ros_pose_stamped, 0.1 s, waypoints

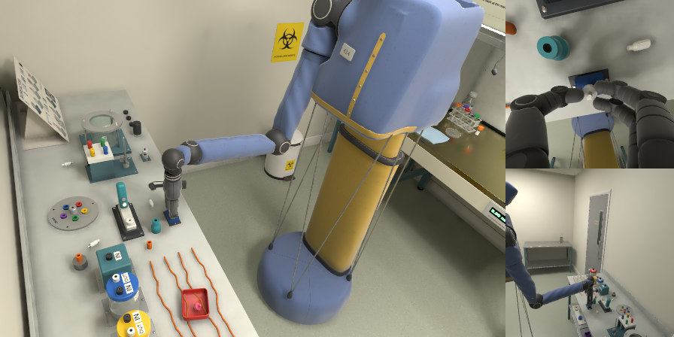R 761 -188 44, -1 -3 -100, -38 -93 3, 14, tips 0 -20 159, 15 16 160, -15 16 160. Base. Camera 1231 767 1137, -52 -58 -62, -81 57 14
pose: {position: {x: 0.7608, y: -0.1876, z: 0.0440}, orientation: {x: 0.981, y: -0.191, z: -0.002, w: 0.015}}
gripper: {position: 0.0141}
thumb: {thumb_x: 0.0000, thumb_y: -0.0204, thumb_z: 0.1585}
index: {index_x: 0.0152, index_y: 0.0161, index_z: 0.1600}
middle: {middle_x: -0.0152, middle_y: 0.0163, middle_z: 0.1603}
base: {forward: 0.0000, left: 0.0000, turn_left: 0.000}

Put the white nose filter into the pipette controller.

pose: {position: {x: 0.7649, y: -0.1904, z: 0.0590}, orientation: {x: 0.981, y: -0.191, z: -0.002, w: 0.015}}
gripper: {position: 0.0000}
thumb: {thumb_x: 0.0000, thumb_y: -0.0102, thumb_z: 0.1524}
index: {index_x: 0.0152, index_y: 0.0065, index_z: 0.1546}
middle: {middle_x: -0.0152, middle_y: 0.0074, middle_z: 0.1555}
base: {forward: -0.0008, left: 0.0001, turn_left: 0.000}
